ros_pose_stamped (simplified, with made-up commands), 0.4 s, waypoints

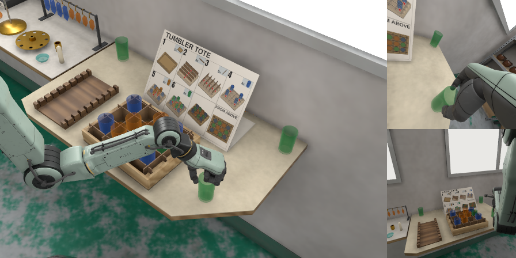R 518 -348 93, 0 0 -100, 65 -76 0, 30, tips 19 21 148, 19 89 150, 8 53 82, -14 49 73. Base. Camera -168 -810 1160, 55 43 -72, 64 -77 3
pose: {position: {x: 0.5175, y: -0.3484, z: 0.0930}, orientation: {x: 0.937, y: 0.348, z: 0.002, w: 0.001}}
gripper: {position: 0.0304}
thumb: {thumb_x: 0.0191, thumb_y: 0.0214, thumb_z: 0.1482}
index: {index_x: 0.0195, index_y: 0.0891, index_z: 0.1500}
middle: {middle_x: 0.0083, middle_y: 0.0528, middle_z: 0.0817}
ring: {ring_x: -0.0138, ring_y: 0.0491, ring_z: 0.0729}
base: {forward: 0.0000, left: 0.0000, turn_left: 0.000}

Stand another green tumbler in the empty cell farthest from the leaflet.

pose: {position: {x: 0.5176, y: -0.3486, z: 0.1489}, orientation: {x: 0.937, y: 0.348, z: 0.002, w: 0.001}}
gripper: {position: 0.0160}
thumb: {thumb_x: 0.0202, thumb_y: 0.0344, thumb_z: 0.1472}
index: {index_x: 0.0210, index_y: 0.0762, index_z: 0.1480}
middle: {middle_x: 0.0083, middle_y: 0.0539, middle_z: 0.0761}
ring: {ring_x: -0.0138, ring_y: 0.0509, ring_z: 0.0680}
